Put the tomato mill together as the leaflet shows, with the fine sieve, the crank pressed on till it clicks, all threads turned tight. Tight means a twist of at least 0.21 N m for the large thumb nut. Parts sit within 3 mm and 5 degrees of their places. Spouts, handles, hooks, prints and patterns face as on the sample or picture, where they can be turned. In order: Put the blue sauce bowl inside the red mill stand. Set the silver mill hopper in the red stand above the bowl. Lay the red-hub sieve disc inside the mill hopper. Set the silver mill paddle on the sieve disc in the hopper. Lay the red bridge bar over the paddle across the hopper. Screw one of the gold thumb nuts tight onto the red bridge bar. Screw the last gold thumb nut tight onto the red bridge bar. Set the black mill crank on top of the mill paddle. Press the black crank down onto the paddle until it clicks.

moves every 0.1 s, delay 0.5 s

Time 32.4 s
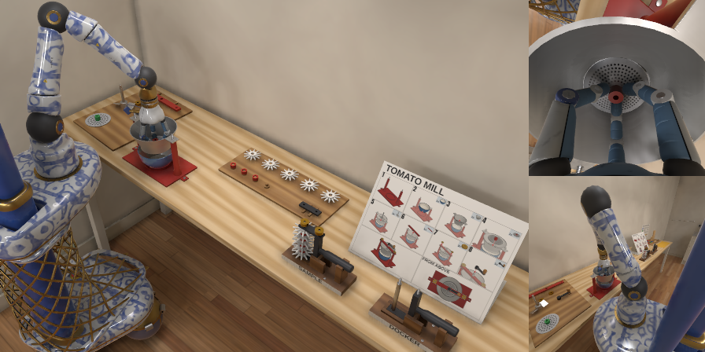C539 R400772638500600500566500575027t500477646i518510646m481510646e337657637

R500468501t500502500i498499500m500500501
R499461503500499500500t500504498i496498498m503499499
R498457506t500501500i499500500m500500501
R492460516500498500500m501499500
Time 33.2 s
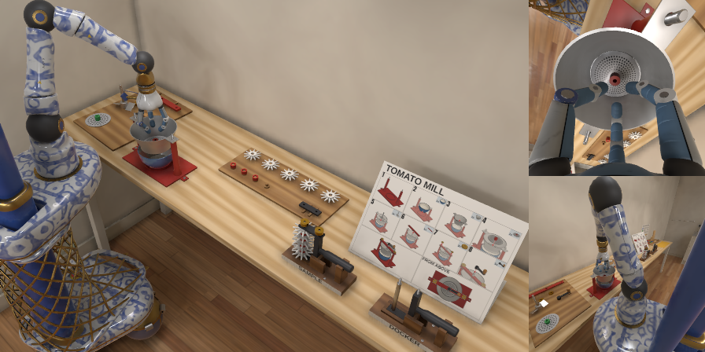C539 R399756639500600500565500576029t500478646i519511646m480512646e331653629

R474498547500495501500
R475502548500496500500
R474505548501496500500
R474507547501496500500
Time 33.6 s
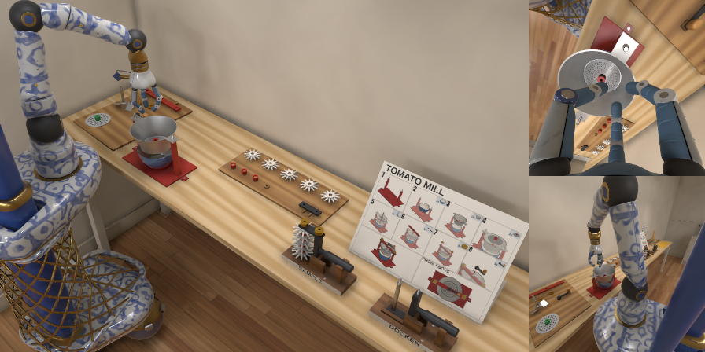C539 R391742654501600499561500579030t500477647i520512647m480511647e323650620

R475508547501496501500e487513527
R475510547501496501500e487515529
R475511547501496500500e488516528
R475511547501495500500e490517526
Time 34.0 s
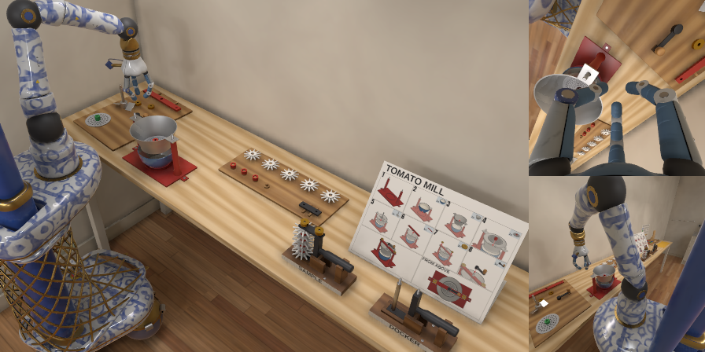C539 R381742672501600498556501583030t500477647i520512647m480511646e319652627

R475513547501495500500e491519526
R476514546501496500500e492521526
R476515546501496501500e493522526
R476516546501496501500
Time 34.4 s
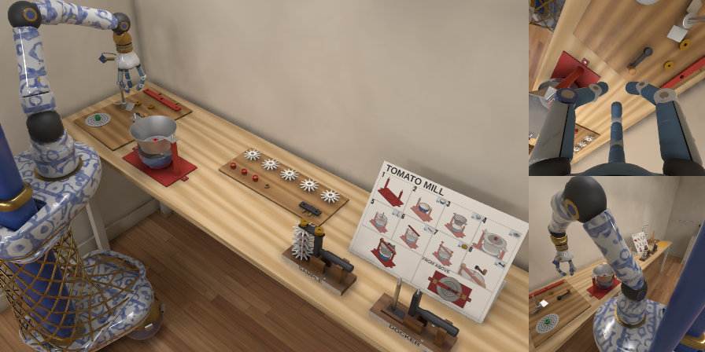C539 R368747695500600499550501586030t500477647i520512647m480511646e312659642

R476517545501496500500
R479516540501496500500
R482515535502497500500
R487513526502498500500
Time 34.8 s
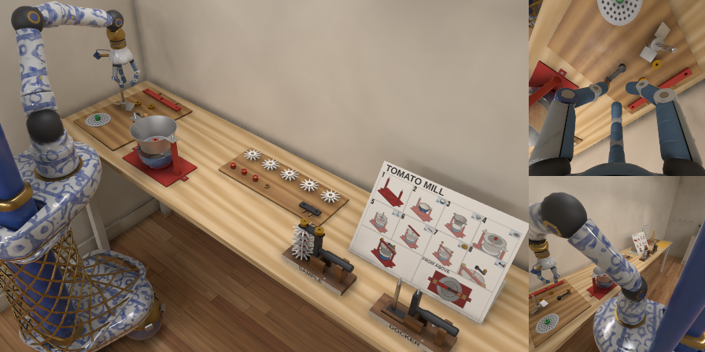C539 R357752714500600498544501590030t500477647i520512647m480511646e308668654

R491509518501498500500
R496504509
hold
hold
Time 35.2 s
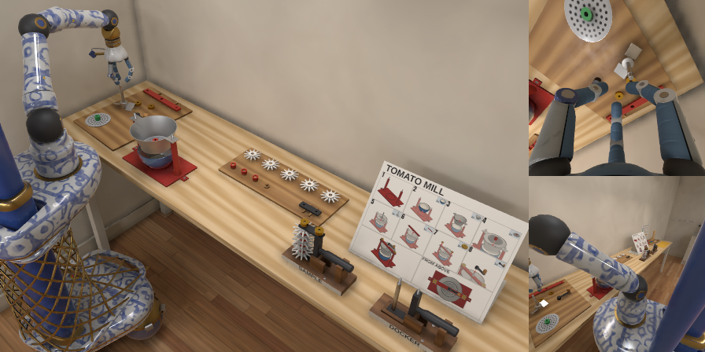C539 R347759731500600498540501592030t500477647i520512647m480511646e307679664

hold
hold
R500503497
R501507494500501500500
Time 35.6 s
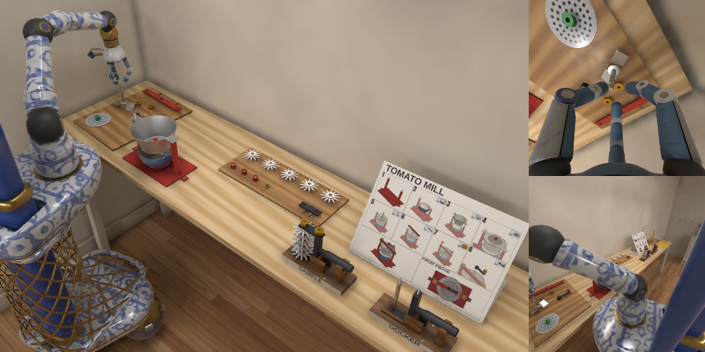C539 R345762736501600499538501592030t500477647i520512647m480511646e307682666

R501511493500502500500
R501515495t500503500i498498500m502499500
R500518497t500509500i493496500m507496500e496506504
R500518499t500512500i490494500m510495500e497508505
R500515500t500504498i495497498m505497498e498506503
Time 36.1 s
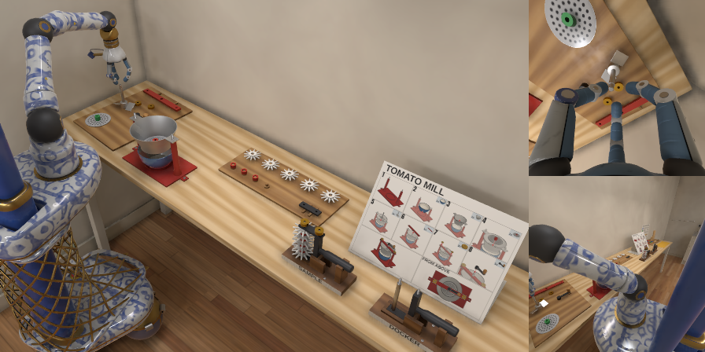C539 R345763735500600499538500592030t500477647i520512647m480511646e307682666

R500511500t500512494i484491491m516491491e499505503
R500506500t500502500i497498500m503498500
Rt500506498i493496497m507496497
Rt500515493i482490489m518490489
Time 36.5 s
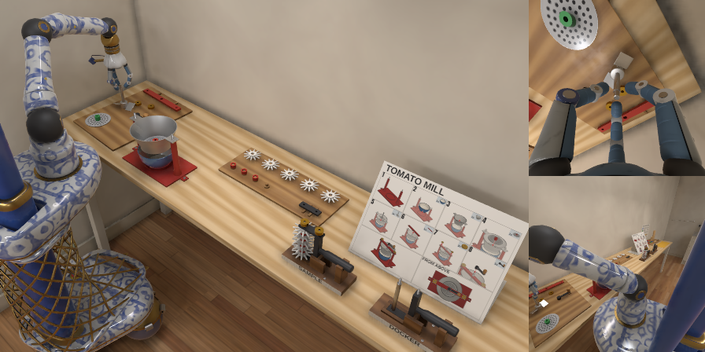C539 R345770734500600499540501592022t500482647i517510647m483509647e306684667

Rt500524484i472484476m529484476
Rt500523485
R500498500
R500496500t500521486i474484478m527483477
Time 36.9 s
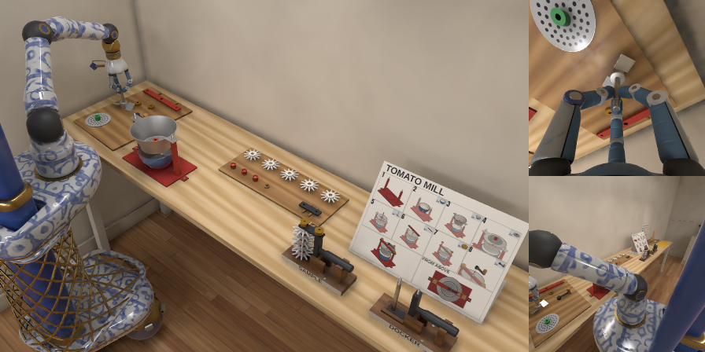C539 R345773734500600499540501592008t500488645i510506644m489506644e306685668

R500491500
R500484499i474485478
R502475497500501500500
R504467493
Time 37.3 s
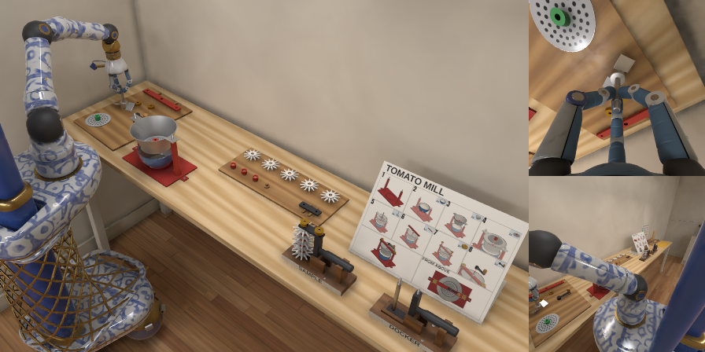C539 R345774734500600499540501592005t500490645i509505644m490506645e306685668

R510463482500502501500
R516463471500503500500
R520466464500504500500e502474476
R521469462499504500500
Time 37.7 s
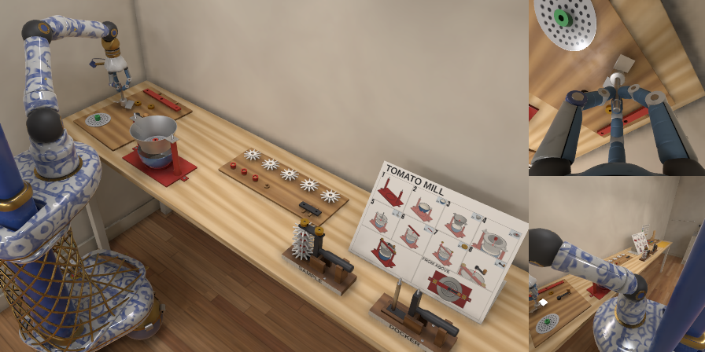C539 R345770734500600499540500592005t500490645i509505644m490506645e306683667

R522471461499504500500
R523472459499503500500
R523473458499503500500
R523475458499504500500
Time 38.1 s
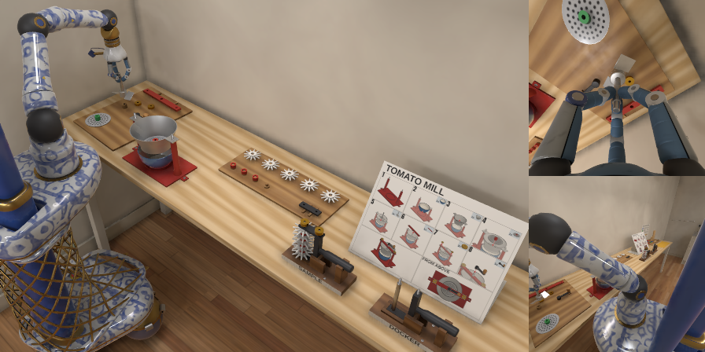C539 R349755726500600500543500590005t500490645i509505644m490506645e307674659

R523476458499504500500e508483472
R523477457499504500500
R524478457499504500500
R525479456499504500500
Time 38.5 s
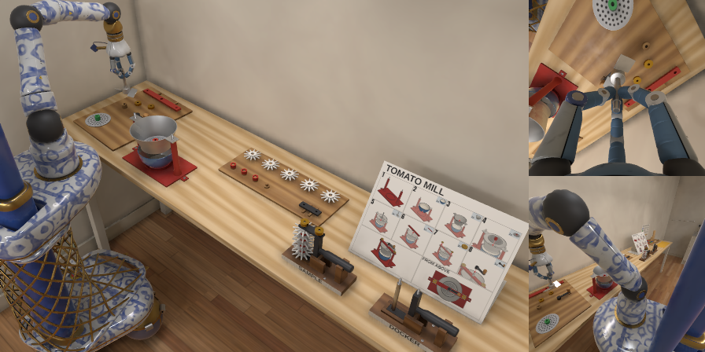C539 R360741708500600500548500588005t500490645i509505644m490506645e311661644

R525481456499503500500
R525483456499503500500
R525485455499503499500e518491461
R525487454499504499500e531493447
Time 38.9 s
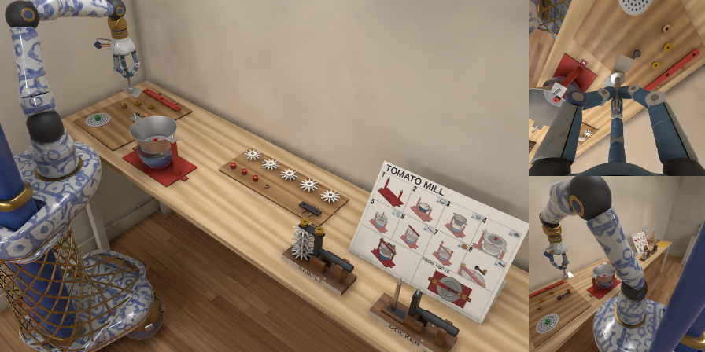C539 R370732690500600500553500585005t500490645i509505644m490506645e315653631

R525492454499504500500e543498437
R527498454500503500500
R525506455500503500500
R522515458499504500500i474486479
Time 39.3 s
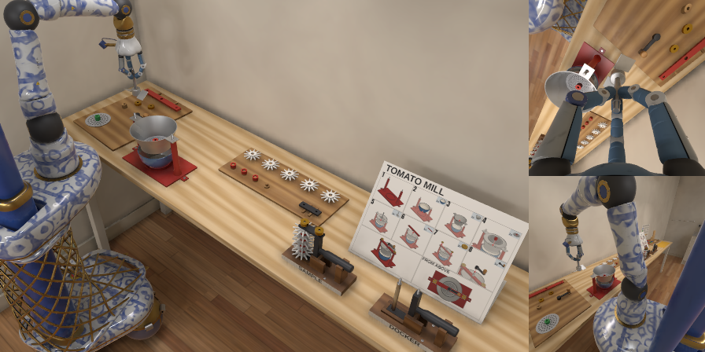C539 R381724671500600500557500582005t500490645i509505644m490506645e323648614

R518529467499504499500
R512539478499503499500e507502496
R506541488
R502537496500501500500
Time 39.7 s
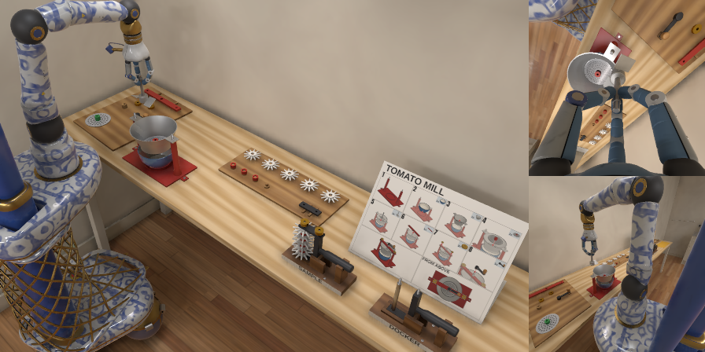C539 R393722651500600501561500579005t500490645i509505644m490506645e337649591

R500527500
R500517501
R500508500
hold
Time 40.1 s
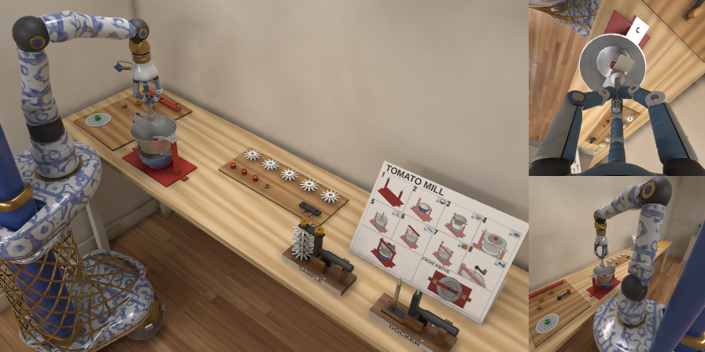C539 R399735639500600499565501576005t500490645i509506644m490506645e341650588

hold
hold
hold
hold
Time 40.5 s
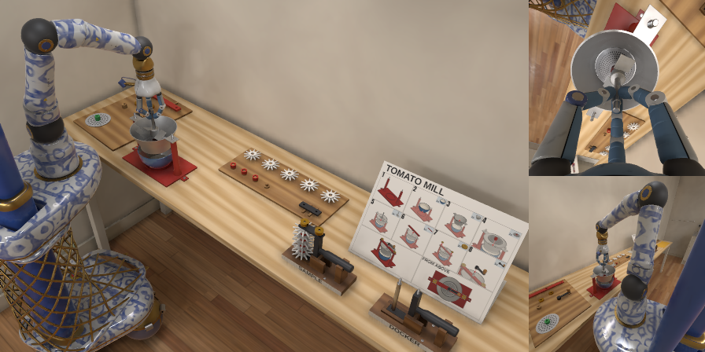C539 R400746638499600499566501575005t500490645i509506644m490506645e345651588

hold
R500503498500501500500
R500506496
R500507496500501500500
R499507497500501500500
R499507498
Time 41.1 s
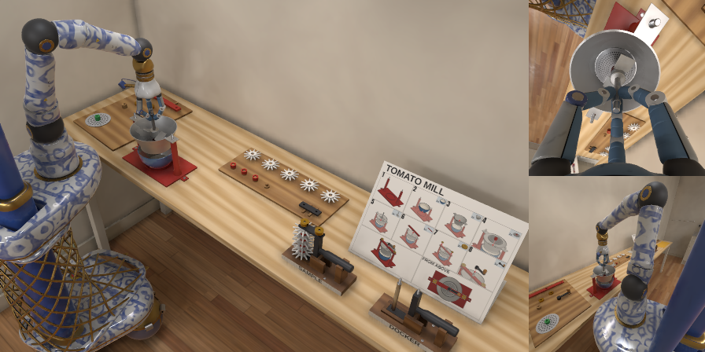C539 R400746638500600499566501575005t500490645i509506644m490506645e345651588

R500506499
hold
hold
hold
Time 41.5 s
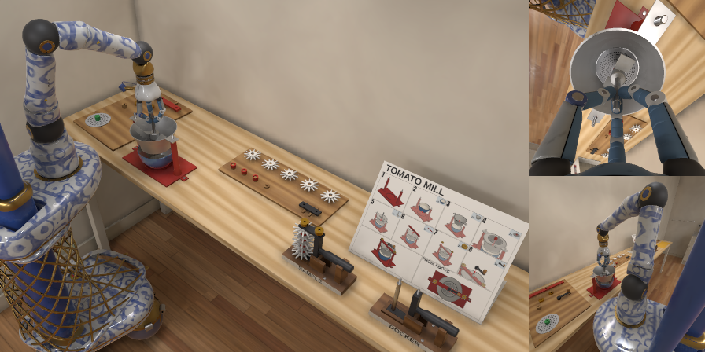C539 R399750637500600499567501574005t500490645i509506644m490506645e346651588

hold
hold
R500502500t499521486i474486480m528482476
R500505500t500516490i480489486m522486483
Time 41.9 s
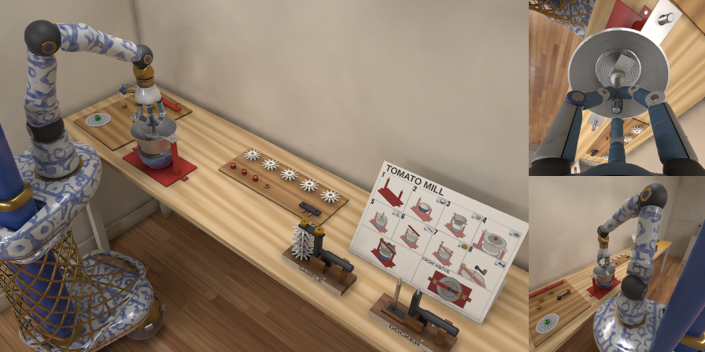C539 R399751637500600499567501574005t500490645i509506644m490506645e346652587

R500506500t500506497i493496496m508495495
R500505500t500499500i501500500m500501500
R500503500t500499500i501501500m499501500
Rt500498500i501501500m499501500
Rt500498500i501501500m498501500
Rt500494500i505503500m495502500
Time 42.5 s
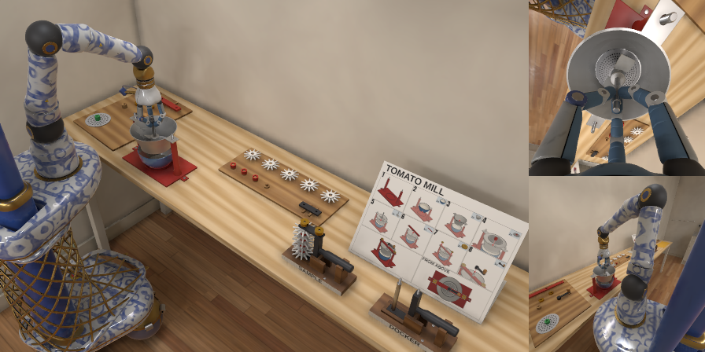C539 R399753637500600499567501574006t500490645i509506644m490506645e347652587

Rt500492501i507504501m493503501
hold
Rt500496501
R500494500i502501501
R500487501t500497501i503501501m498501501
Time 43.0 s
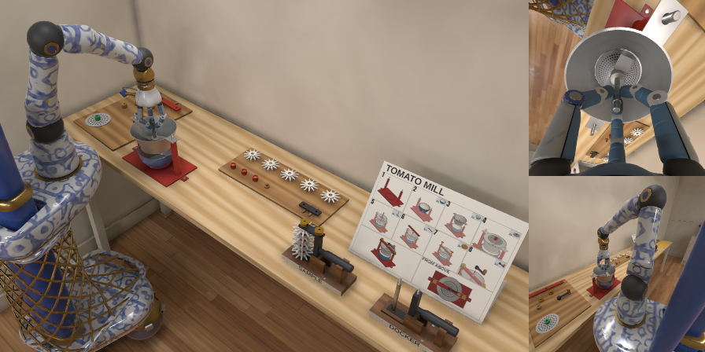C539 R400754637500600499567501574011t500487645i511507645m488508645e348652587

R499478503t500492500i507504500m493504500
R499471507t500487500i512506500m489507500
R498478523500501500500t500489500i510506500m490506500
R495492541t500493500
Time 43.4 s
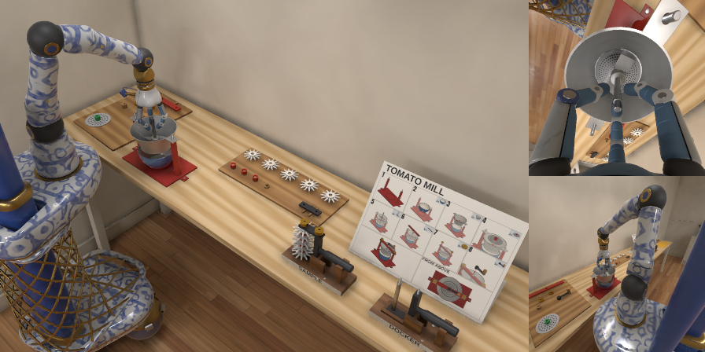C539 R400754636500600499567501574025t500479646i517511646m482510646e348652587

R494503552
R493509554
R493513553
R493514553501500499500
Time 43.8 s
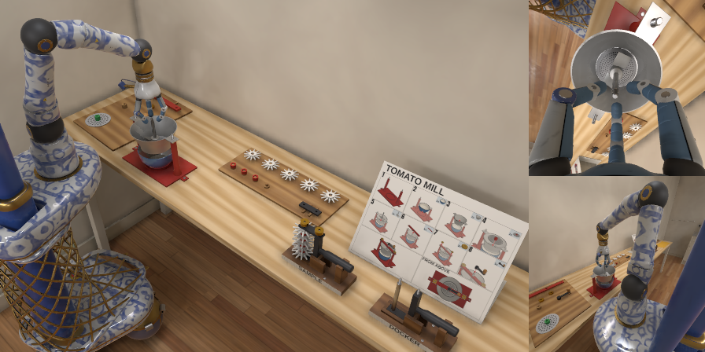C539 R399744639500600500568500574043t500470647i525515646m475515646e344650590

R493515553
R493516553
R494517553501501500500e522520538
R494517552
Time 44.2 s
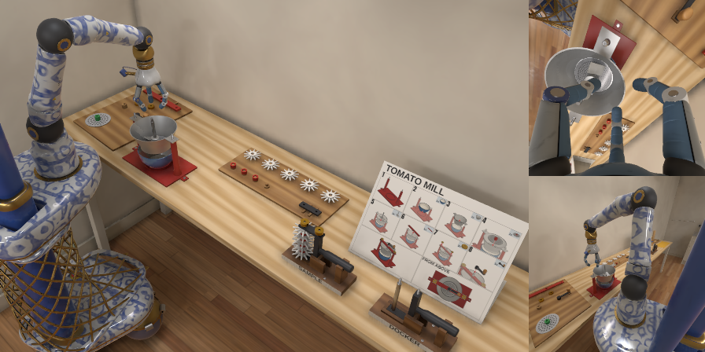C539 R397745658499600499568501573053t500465647i530517647m470517647e355654595

R493518552
R494519551502500499500
R494520551e515532539
R493520551e514537540
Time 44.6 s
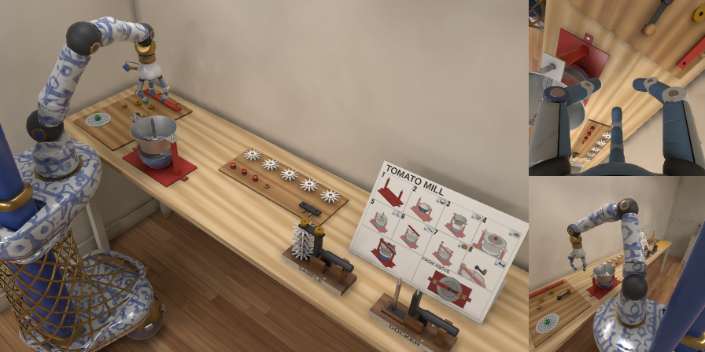C539 R393752683500600498568502573053t500465647i530518647m470517647e371664613

R494521551e510541541
R494522551e506544541
R494525549e498544542
R495526548502501499500
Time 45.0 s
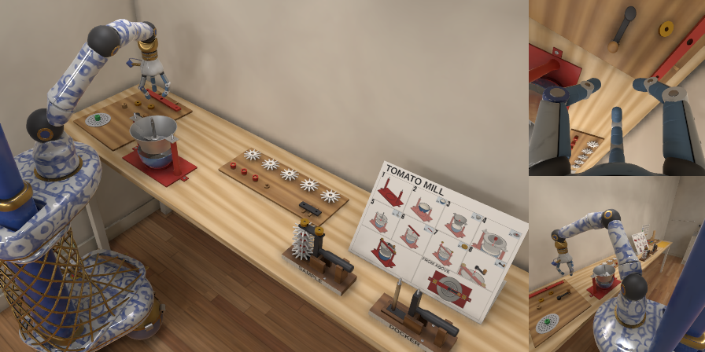C539 R390761705500600498569501572053t500465647i530518647m470517647e378676631

R495526543
R497524536
R499519526
R499513517
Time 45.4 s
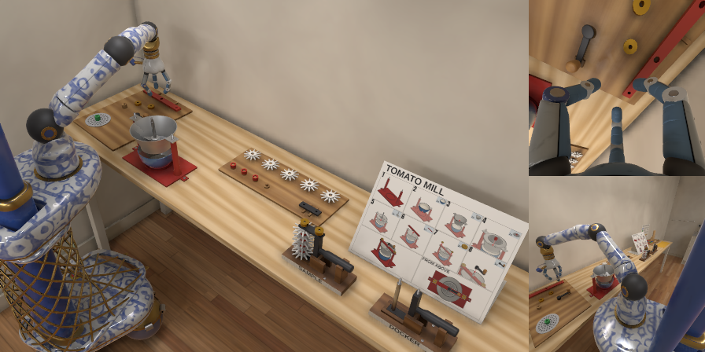C539 R387770726499600498569502572053t500465647i530518647m470517647e379695650

R500507508
R501503503
hold
hold
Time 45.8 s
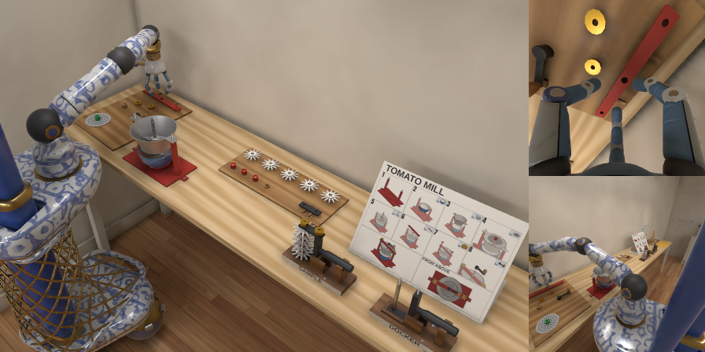C539 R384781743500600498570501572053t500465647i530518647m470517647e371710665

hold
hold
R502502498
R504506497
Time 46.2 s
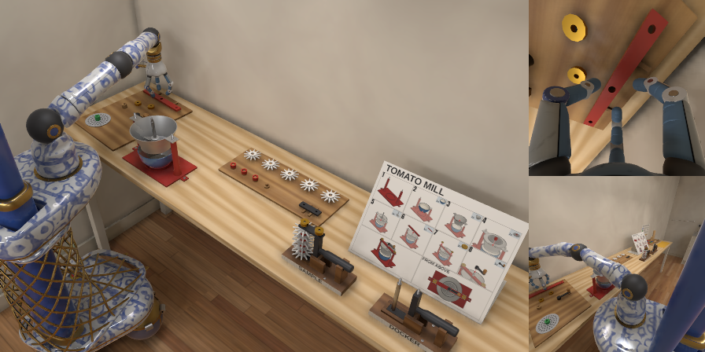C539 R384784746500600499570500572053t500465647i530518647m470517647e370713667

R504511496
R503514497t500503500i498498500m502499500
R502514499t500508500i493496500m507496500
R501511500t500512500i490494500m510494500
R500505500t500502499i497498499m503498499
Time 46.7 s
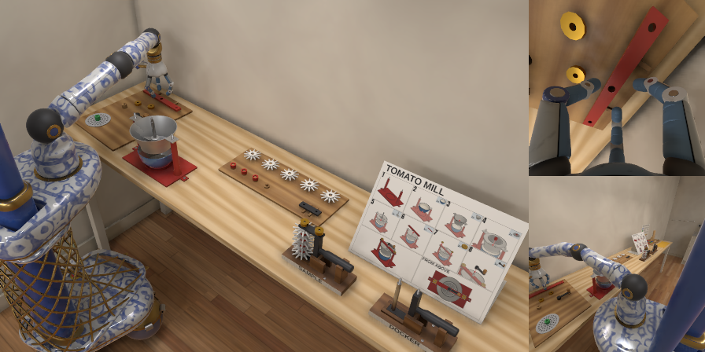C539 R385785746500600500570500572053t500465647i530518647m470517647e371713666

Rt500507498i491495497m509495497
Rt500512495i485491493m514491493
Rt500516494i481489491m519489491
Rt500515494i487490493m514490493
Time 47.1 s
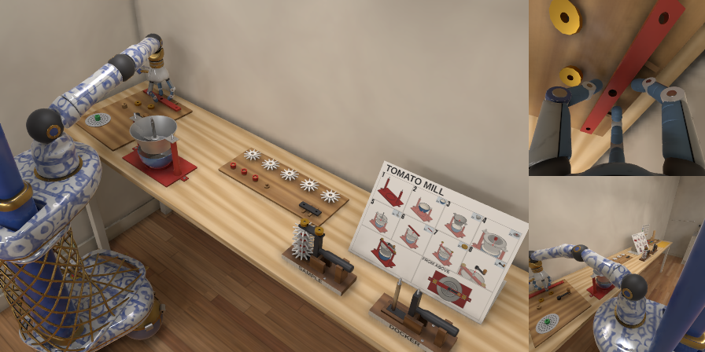C539 R386791745500600500570500571041t500472647i525514647m475514647e372715666

R500498500t500517493i493490496m508490496
R500496499i498490498m502490498
R500491497t500516494i493491496m506491496
R501485493m507491495
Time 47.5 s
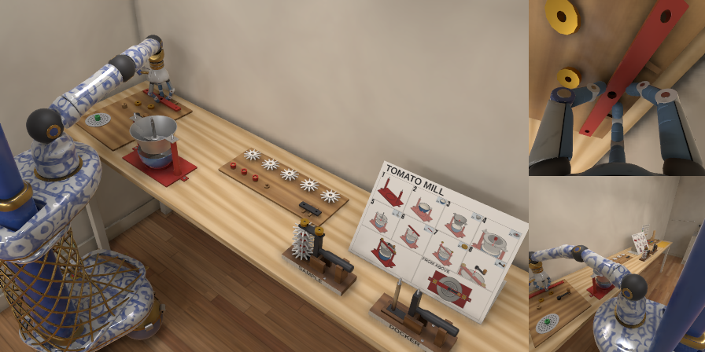C539 R386791745500600500570500572025t500475646i514512643m486512643e372715666

R503478483499499501500
R504473472
R505469463
R505467456499500501500
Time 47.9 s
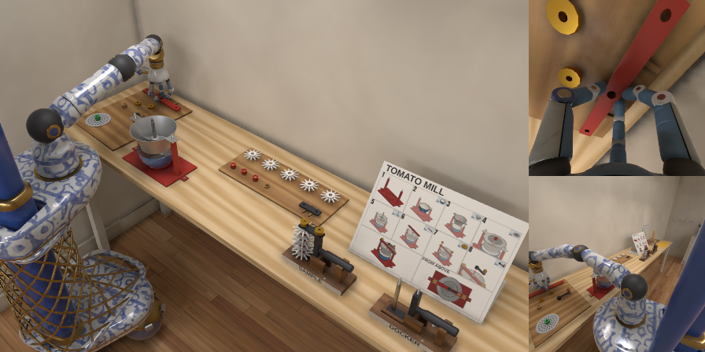C539 R386790744500600500570500572021t500475646i511511643m489511643e372714665

R506468453
R507469452498499502500
R506470451
R506471451i496491496m505491496
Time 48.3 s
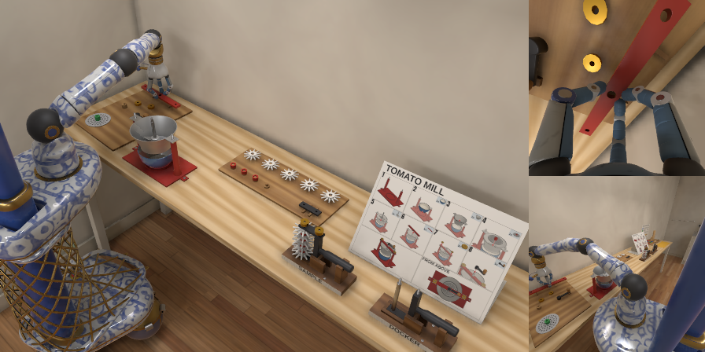C539 R387781736500600499569500572020t500474646i509511642m491511642e377706659

R507472450498500501500
R507473450
R507474450498499502500
R507475449498499502500
